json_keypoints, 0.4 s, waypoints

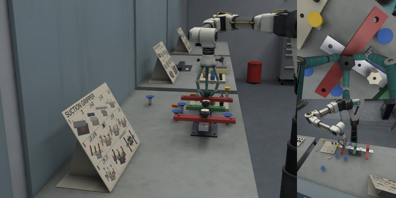R 400 -264 138, -1 0 -100, 36 93 -1, 31, tips 0 -22 199, 19 11 199, -20 10 199. Base. Camera 1136 1337 603, -25 -93 -27, -97 26 0
{"arm": {"points": [400.9, -263.8, 257.5, 390.6, -288.3, 137.7, 409.1, -240.4, 137.4], "thumb": [0.0, -21.9, 198.7], "index": [19.1, 11.2, 198.7], "middle": [-19.6, 10.5, 199.1]}, "base": [0.0, 0.0, 0.000]}

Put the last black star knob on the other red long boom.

{"arm": {"points": [401.7, -262.8, 257.4, 416.5, -293.1, 137.6, 384.0, -235.5, 137.3], "thumb": [0.0, -30.5, 199.5], "index": [26.0, 14.7, 199.6], "middle": [-25.2, 14.2, 199.4]}, "base": [0.2, -0.4, 0.000]}
